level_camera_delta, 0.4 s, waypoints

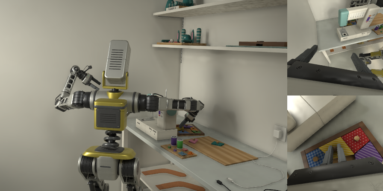R 294 606 2172, -61 79 5, 9 0 100, 14. L -335 328 2245, 80 57 17, 5 23 -97, 110. Base. Camera 646, 0 17 99, 100 -3 0

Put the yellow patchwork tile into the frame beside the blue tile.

R500505500500500500486 L500500500 B500500500
